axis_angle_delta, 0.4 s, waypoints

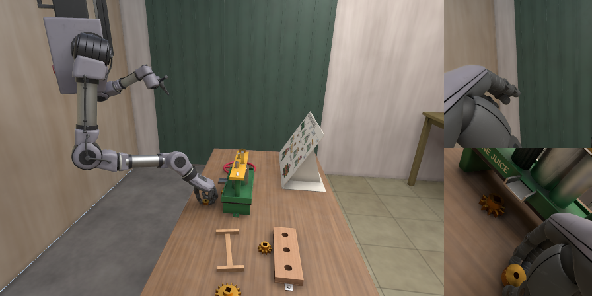R 376 -346 817, 0 0 -100, 94 -34 0, 22, tips 15 28 124, 22 65 125, 5 64 125, -11 40 64, -27 38 57. L 448 496 1171, 60 47 -65, 13 -86 -50, 96, tips 15 12 123, 26 -105 124, 5 -106 125, -16 -106 122, -40 -102 103. Base. Camera 16 -1247 1429, 41 84 -36, 90 -44 0

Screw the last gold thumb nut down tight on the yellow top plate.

right position: 0.0 0.0 0.6; gripper: 0.7; thumb: 0.1 1.4 -0.4; index: -0.1 -0.8 -0.2; middle: 0.0 -0.7 -0.3; ring: 0.0 0.0 -0.4; little: 0.0 0.0 -0.3
left position: 0.0 0.0 0.0
base: 0.0 0.0 0.0
